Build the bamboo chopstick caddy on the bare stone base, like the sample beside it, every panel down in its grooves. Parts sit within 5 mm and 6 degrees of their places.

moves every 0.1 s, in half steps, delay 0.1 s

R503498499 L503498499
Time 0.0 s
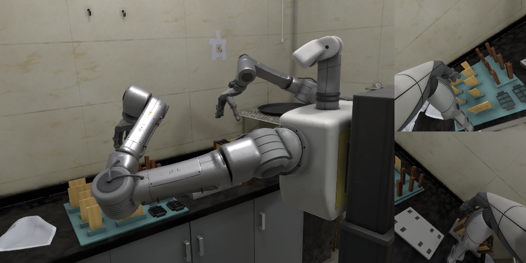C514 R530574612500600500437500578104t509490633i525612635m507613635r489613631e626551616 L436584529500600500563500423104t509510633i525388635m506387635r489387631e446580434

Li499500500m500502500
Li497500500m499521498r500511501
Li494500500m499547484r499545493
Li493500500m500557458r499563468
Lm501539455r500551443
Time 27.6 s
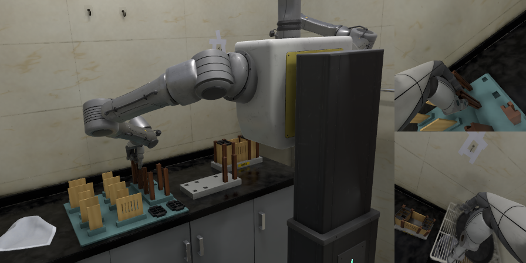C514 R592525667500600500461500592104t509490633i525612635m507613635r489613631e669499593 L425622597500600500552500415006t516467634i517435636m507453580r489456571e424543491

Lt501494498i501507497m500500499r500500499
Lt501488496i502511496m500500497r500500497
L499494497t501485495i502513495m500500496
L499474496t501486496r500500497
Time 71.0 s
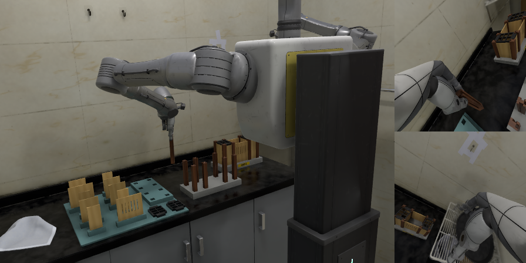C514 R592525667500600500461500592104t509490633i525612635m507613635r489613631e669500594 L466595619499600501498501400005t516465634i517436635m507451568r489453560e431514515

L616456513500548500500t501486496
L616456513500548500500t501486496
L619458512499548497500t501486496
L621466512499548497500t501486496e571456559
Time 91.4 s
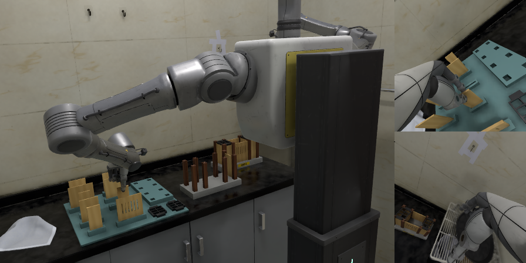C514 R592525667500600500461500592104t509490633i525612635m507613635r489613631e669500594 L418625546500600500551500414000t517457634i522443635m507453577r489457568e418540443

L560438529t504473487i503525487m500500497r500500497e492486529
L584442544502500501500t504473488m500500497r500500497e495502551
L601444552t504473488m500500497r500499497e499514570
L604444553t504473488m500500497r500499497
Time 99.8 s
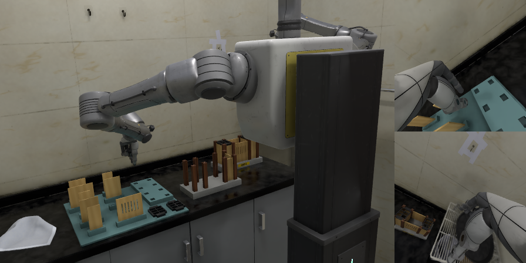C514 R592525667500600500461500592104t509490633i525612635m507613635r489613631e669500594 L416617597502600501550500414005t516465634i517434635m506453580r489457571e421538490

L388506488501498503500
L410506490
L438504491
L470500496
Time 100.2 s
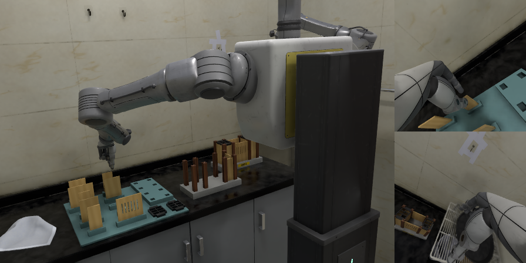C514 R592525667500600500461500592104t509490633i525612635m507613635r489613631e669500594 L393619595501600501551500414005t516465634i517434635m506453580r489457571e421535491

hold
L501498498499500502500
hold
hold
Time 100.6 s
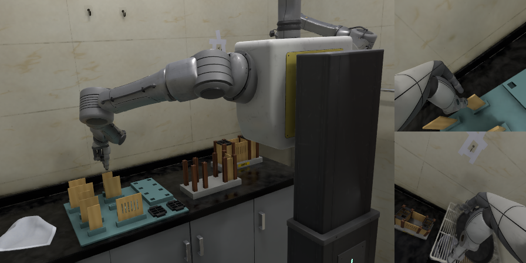C514 R592525667500600500461500592104t509490633i525612635m507613635r489613631e669500594 L388620594501600501551500414005t516465634i517434635m506453580r489457571e422535492

hold
L503498497
L503508497
L503524497500498500500
L503538497t500497500i500503500
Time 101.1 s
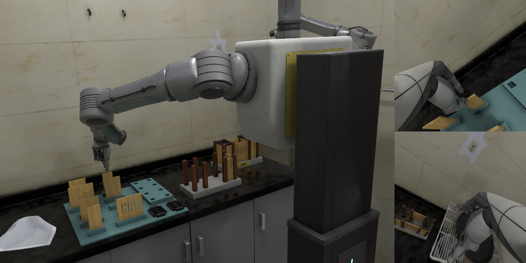C514 R592525667500600500461500592104t509490633i525612635m507613635r489613631e669500594 L389620594500600500551500414005t516465634i517434635m506453580r489457571e422535492

L501544496t500496500i500504500
L503536497t500496500i500505500
L501516496t501496500i501505500
Lt501496500i501505500
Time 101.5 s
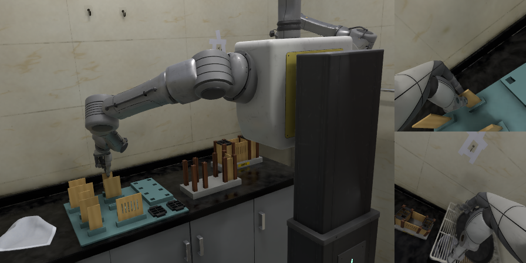C514 R592525667500600500461500592104t509490633i525612635m507613635r489613631e669500594 L389629594501600500551500414000t517462634i517438636m506453580r489457571e424541494

Lt501496500i501505500
Lt500498500i500504500
Lt501491497i502510496m500500498r500500499
Lt502481492i504520491m501500496r500500497
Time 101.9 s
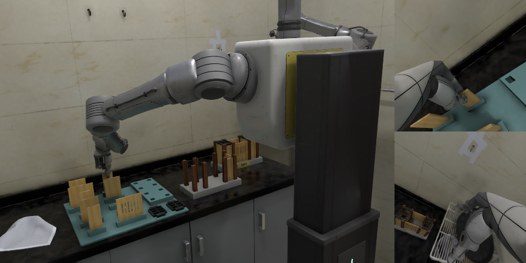C514 R592525667500600500461500592104t509490633i525612635m507613635r489613631e669500594 L389629594500600500552500414000t517459635i518442636m506453580r489457571e425542494

L501486498t503472487i505526486
L501462498t503474488m500500497r500500497
L515446499t503473488i505526487m500500497r500500497e487464495
L541442504t502474488m500500497r500500497
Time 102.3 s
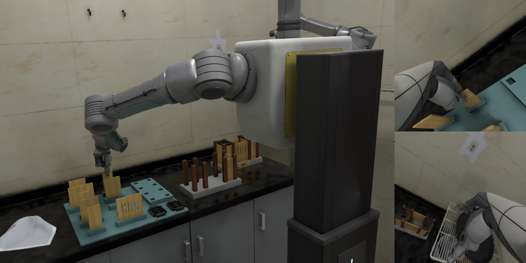C514 R592525667500600500461500592104t509490633i525612635m507613635r489613631e669500594 L389626595500600501552500414000t517457634i518443635m507453576r489457568e424540493

L572446512t503474488m500500497r500500497
L601452520500500500500t503474488m500500497r500499497
L619456524t503474488i505527486m500500497r500499497
L624456526502500501500t503474488m500500497e509494524
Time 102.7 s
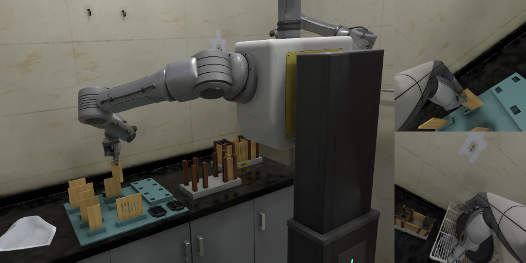C514 R592525667500600500461500592104t509490633i525612635m507613635r489613631e669500594 L403615597500600501552501414000t517457634i518443635m507453572r489456564e421534491

L625458524t503474488m500500497r500499498e512490534
L625456524t502474488m500499498
L625458524500502500500t502474488m500499498r499499499
L624456526502502501500t502474488r499498499
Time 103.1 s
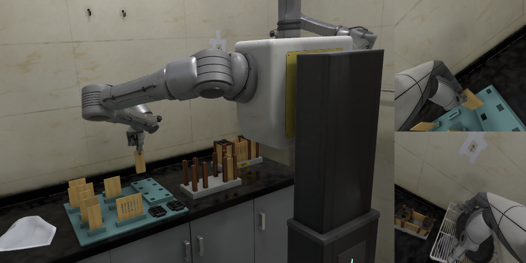C514 R592525667500600500461500592104t509490633i525612635m507613635r489613631e669500594 L433605604499600502552502415000t517457634i518443635m507452569r489455561e424533498

L625458524502500501500t502474488e531500557
L623458524t502474488e535494563
L623458524502500501500t502474488e541492569
L623458524t502474488e549496572
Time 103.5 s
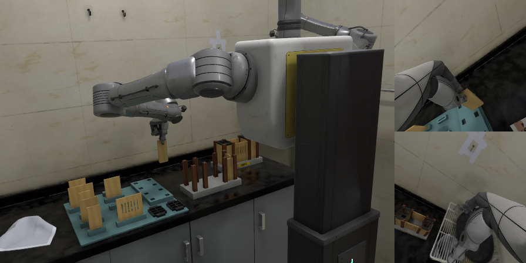C514 R592525667500600500461500592104t509490633i525612635m507613635r489613631e669500594 L456597610498600503552504414000t517457634i518443635m507451568r488453560e429533507

L625464524t502474488e555498572
L629472526502502501500t502474488e567504576
L629480526t502474488e574506574
L629486526502500501500t502474488e583508573
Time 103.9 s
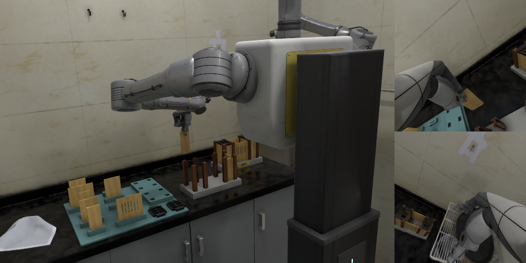C514 R592525667500600500461500592104t509490633i525612635m507613635r489613631e669500594 L483590616497600505551505414000t517457634i518443635m507451568r488453560e440532522

L627490525t502474488e589506571
L621492523502500501500t502474488e590506563
L601496520t502474488e580506549
L572502512t502474488e562508534
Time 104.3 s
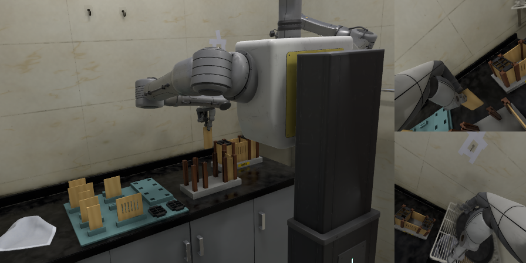C514 R593525667500600500461500592104t509490633i525612635m507613635r489613631e669500594 L510588622497600505551506414000t517457634i518443635m507451568r488453560e458533537

L540510506503500499500t502474488e536510517
L515518501t502474488
L501516498t502474488
Lt502474488
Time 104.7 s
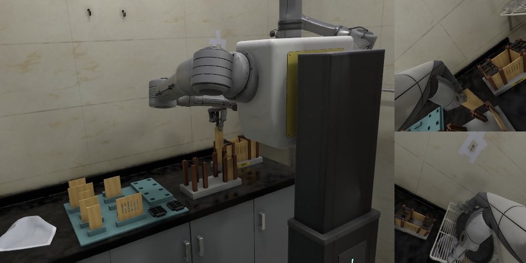C514 R593525667500600500461500592104t509490633i525612635m507613635r489613631e669500594 L521590625497600506551507415000t517457634i518443635m507451568r488453560e466535542

L499500496t502474488
Lt502474488
Lt502474489
Lt502474489
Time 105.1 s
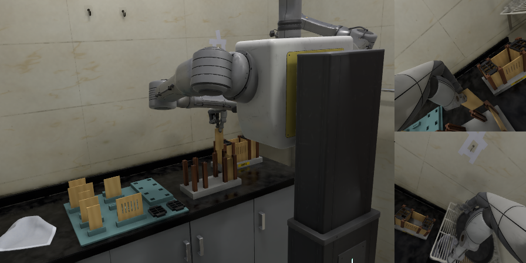C514 R593525667500600500461500592104t509490633i525612635m507613635r489613631e669500594 L521591625497600506551507414000t517457634i518443635m507451568r488453560e466536542

Lt502474488
L497498497t502474488
Lt502474488
Lt502474488
Lt502474488
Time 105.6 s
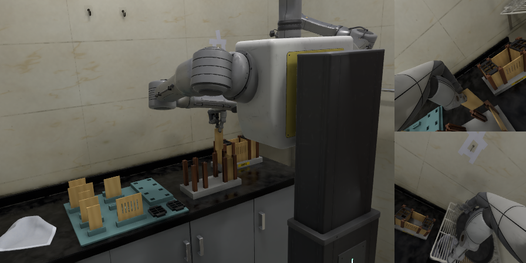C514 R592525667500600500461500592104t509490633i525612635m507613635r489613631e669500594 L520591625497600506551507414000t517457634i518443635m507451568r488453560e466536541

Lt502475488
Lt502475488
L499502496498498499500t502475489
L501506496t502475489
L501510496498498499500t502474489
L499512497t502474489
L499518497t502474488
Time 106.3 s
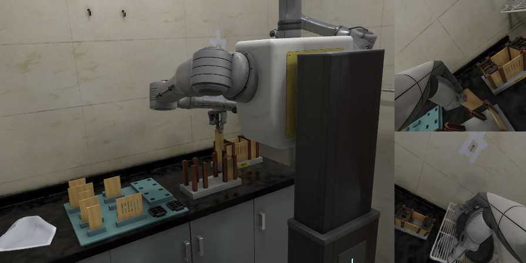C514 R593525667500600500461500592104t509490633i525612635m507613635r489613631e669500594 L521593625498600505552506415000t517457634i518443635m507451568r488453560e467537542

L499520497t502474488
L499512496t502474488
Lt502475489
Lt501475489
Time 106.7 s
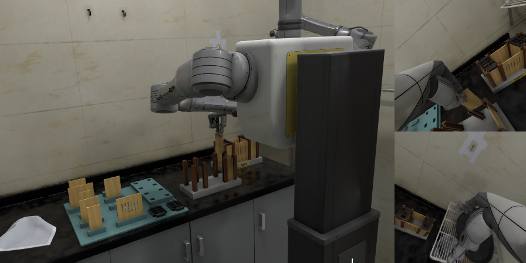C514 R592525667500600500461500592104t509490633i525612635m507613635r489613631e669500594 L520597625497600505553505415000t517457634i518443635m507451568r488453560e468539541

Lt501475489
Lt501474489
Lt501474489
L499508497t501474488
L499526497t501474488
L499546497t501474488e511522498
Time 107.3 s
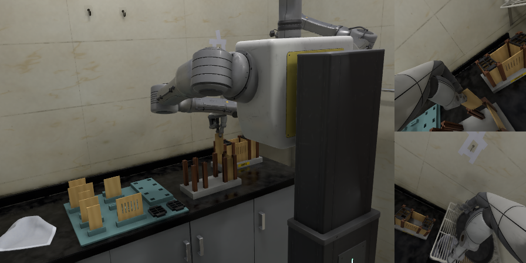C514 R592525667500600500461500592104t509490633i525612635m507613635r489613631e669500594 L520599625497600505552506415000t517457634i518443635m507451568r488453560e468541541

L499566497t501475489e517534495
L501576496502500501500t501475489e521540495
L499578496t501475489e523544493
L499568497t501475489e522538493
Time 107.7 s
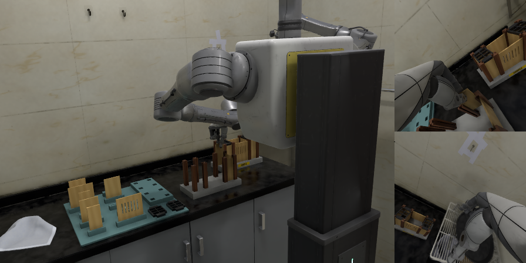C514 R592525667500600500461500592104t509490633i525612635m507613635r489613631e669500594 L521613625497600505553506415000t517457634i518443635m507451568r488453560e470546540

L499554496t501475489
L499536496t501475489
L499520496t501475489
L499508497t501475489
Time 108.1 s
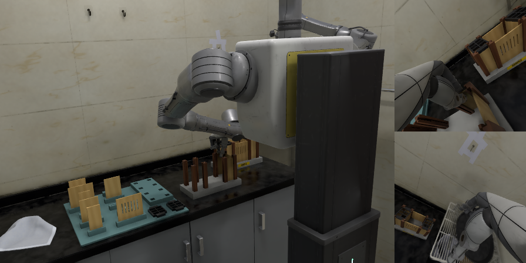C514 R592525667500600500461500592104t509490633i525612635m507613635r489613631e669500594 L520624624497600505553506415000t517457634i518443635m507451568r488453560e473553538

Lt501475489
Lt501475489
Lt501475489
Lt501475489
L499498497t500487495i502515494
L499500497t500501500i500501500
Li500499500
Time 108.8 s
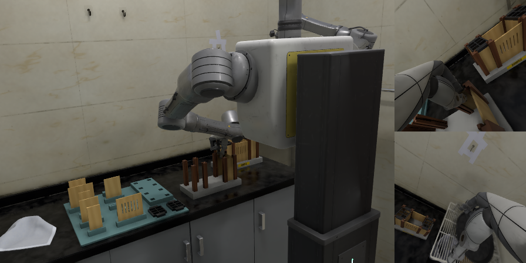C514 R592525667500600500461500592104t509490633i525612635m507613635r489613631e669500594 L520625625497600505553506415000t517457634i518443636m507451568r488453560e474554538

hold
L501498498t500500499i500499500
L501496498t500501500
L499494497t499504500i499495499m500500501
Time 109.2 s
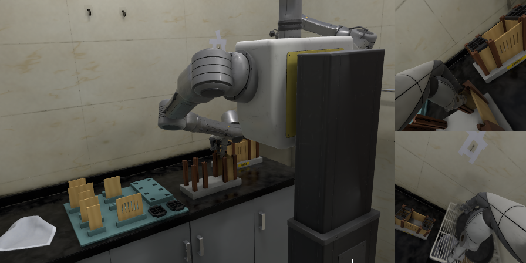C514 R592525667500600500461500592104t509490633i525612635m507613635r489613631e669500594 L521625625497600505553506415000t517459634i518440636m507451568r488453560e474554538

L499492496t499507500i499493499m500500502r500502505
L499480497t499505500m500501507r501503507
L499464497t500502500m500501505r501503507
L493452495m500501507r500501506e485472507
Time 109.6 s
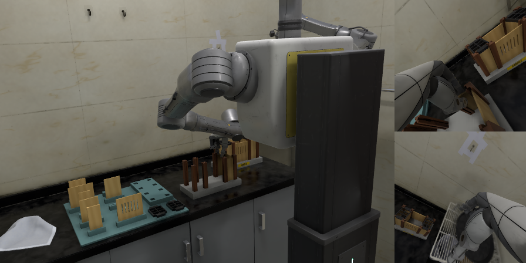C514 R592525667500600500461500592104t509490633i525612635m507613635r489613631e669500594 L520621625497600505553506415006t516465634i517433635m507453573r489456567e473552538

L481450489i500501500m500500506e473468503
L452458479e453474488
L420474468r500500501e430482469
L394490459498500499500m499500501e415486453
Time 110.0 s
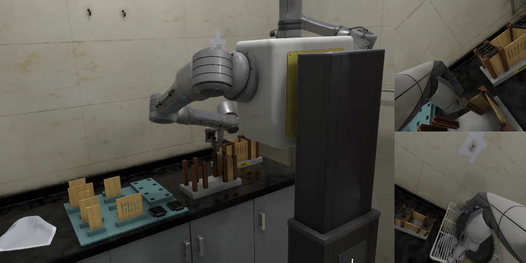C514 R593525667500600500461500592104t509490633i525612635m507613635r489613631e669500594 L514613622497600506553506415005t516465634i517434635m507453579r489456570e466547537

L382496455e410488441
L379498453498500499500m500500501e414486436
R501498496 L379500453498500499500e418482431
L379498453496500499500e425480429
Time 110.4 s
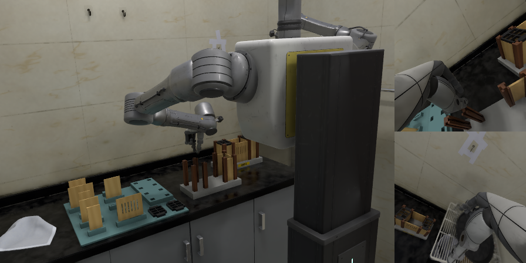C514 R592525667500600500461500592104t509490633i525612635m507613635r489613631e669500594 L489613612497600505553505415005t516465634i517434635m507453580r489456571e447544525

L380500454e432480428
L380502454498502499500e438478428
L379504453498502499500e445476428
L377508453e451478428
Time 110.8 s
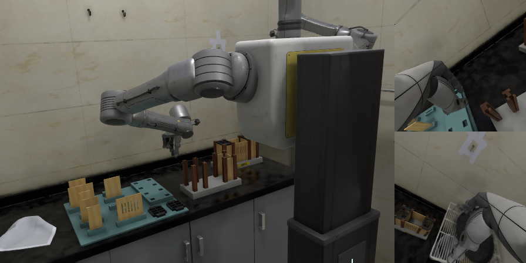C514 R593525667500600500461500592104t509490633i525612635m507613635r489613631e669500594 L463613603498600503552504415005t516465634i517434635m507453580r489456571e432540509

L381512452499500497500e459480431
L379512453e465482435
L379512453498500499500e472482441
L380512454498500499500e476480447
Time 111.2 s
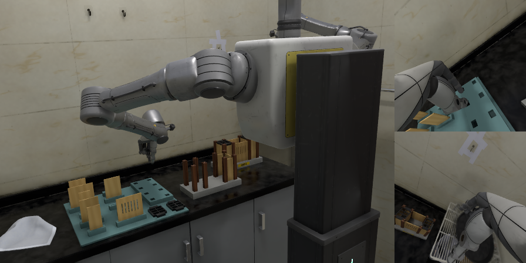C514 R592525667500600500461500592104t509490633i525612635m507613635r489613631e669500594 L434616592499600502552502414005t516465634i517434635m507453580r489456571e420534489

L380510454498500499500
L380510454
L384510455
L401508461500500500500
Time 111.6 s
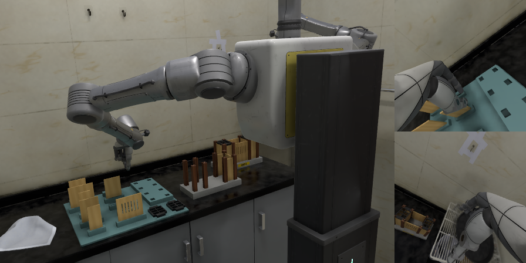C514 R592525667500600500461500592104t509490633i525612635m507613635r489613631e669500594 L409619582500600500551500414005t516465634i517434635m507453580r489456571e417530479

L426506470e495488490
L458504481
L482500492
hold
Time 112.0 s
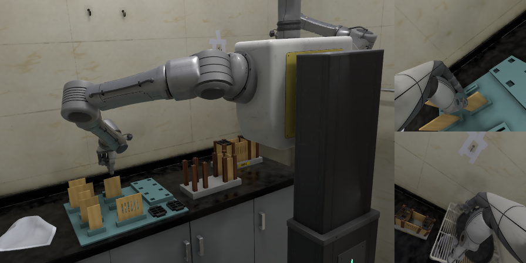C514 R592525667500600500461500592104t509490633i525612635m507613635r489613631e669500594 L398620578500600500551500414005t516465634i517434635m507453580r489456571e416529477

hold
hold
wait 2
L504498499
hold
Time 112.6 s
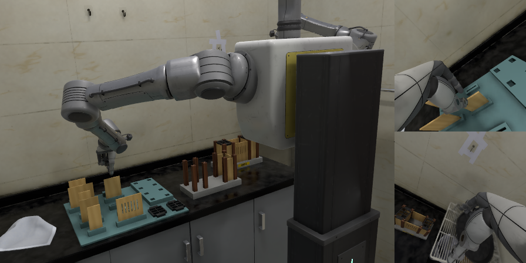C514 R592525667500600500461500592104t509490633i525612635m507613635r489613631e669500594 L398620578500600500551500414005t516465634i517434635m507453580r489456571e416529477

hold
hold
L501516496
L501534496498500499500
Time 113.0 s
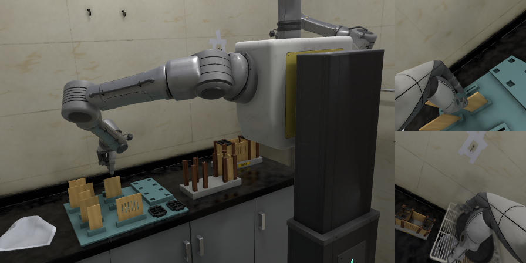C514 R592525667500600500461500592104t509490633i525612635m507613635r489613631e669500594 L399620578500600500551500414005t516465634i517434635m507453580r489456571e416530477

L501544496t500496501i500503501
L503542499
L501526498t501495500i501505500
Lt501494500i501507500
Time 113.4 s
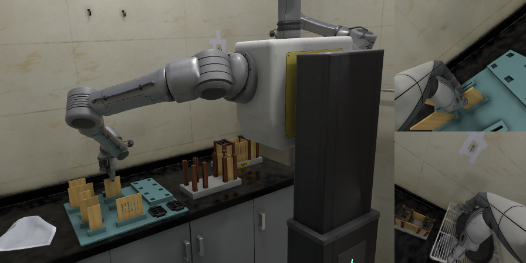C514 R592525667500600500461500592104t509490633i525612635m507613635r489613631e669500594 L399629578500600499551499414001t516462635i517437636m507453580r489456571e418535479

Lt501494500
Lt501495500i501506499
Lt500494497i501508497
Lt502483493i503518492m500500497r500500498
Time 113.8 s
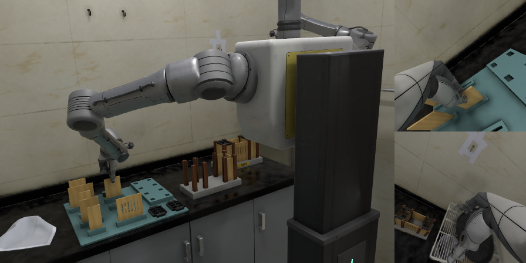C514 R592525667500600500461500592104t509490633i525612635m507613635r489613631e669500594 L399629578500600499551499414000t517458635i518441637m507453580r489456571e418536478

L501496498t503473488i505527487r500500497
L501476498t503472487i505528486m500500496r500500497
L505454498500502500500t503472487m500500497r500500497
L523442502500506500500t503472487m500500497r500500497
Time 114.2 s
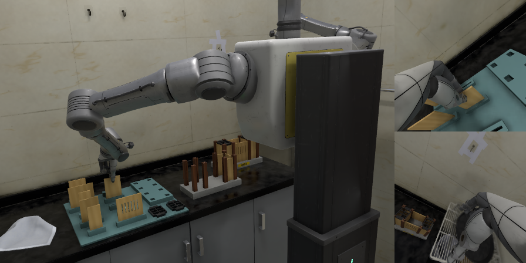C514 R592525667500600500461500592104t509490633i525612635m507613635r489613631e669500594 L399628578500600499551499414000t517457634i518443636m507453577r489456568e417534478

L547438510502512501500t503473487i505528486m500500497r500500497e494458506
L578440521502522501500t503473488m500500497r500499497
L599442526500532500500t503473488m500500497r500499497
L611446528500538500500t503473488m500500497r500499497
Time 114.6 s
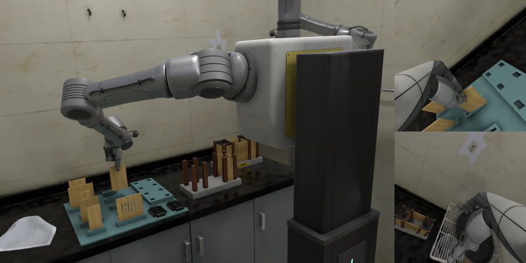C514 R592525667500600500461500592104t509490633i525612635m507613635r489613631e669499594 L408615581499600501543501410000t517456634i518442636m507452573r489456564e416526477

L611444528501542498500t503473487m500500497
L611444528503546499500t503473487m500499497r500499498e506454538
L613442529503548499500t503473487
L613444527501550498500t503473488r500499499
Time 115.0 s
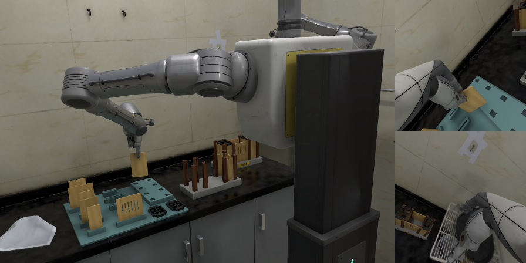C514 R592525667500600500461500592104t509490633i525612635m507613635r489613631e669499594 L434602588499600502510502401000t517456634i518443636m507452568r489454561e416515484

L613446527501552498500t503473488
L615450529503552499500t503473488
L617458530503552497500t503473488e536436578
L620472531501552496500t503473487e547438590
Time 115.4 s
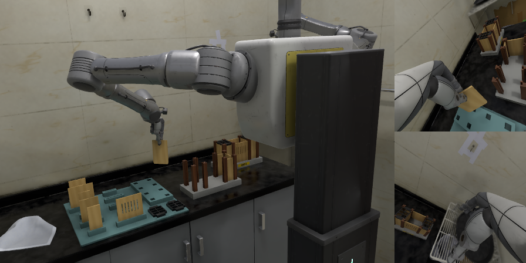C514 R592525667500600500461500592104t509490633i525612635m507613635r489613631e669500594 L459592595500600503473503404000t517456634i518443636m507451568r489454560e421504497

L620482531501550498500t503473487e561440599
L622490532501548498500t503473487
L620494531503546499500t503473488e582450600
L620492531503544499500t503473488e572488586
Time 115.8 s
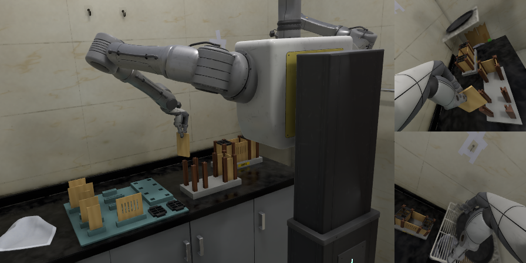C514 R593525667500600500461500592104t509490633i525612635m507613635r489613631e669500594 L485589603503600503440504420000t517456634i518443636m507451568r489454560e435492517

L622494528501542498500t503473488e556530570
L619494524501538498500t503473488e545556558
L608494523501532498500t503473487e542558549
L581500516501522498500t503473487e539548541
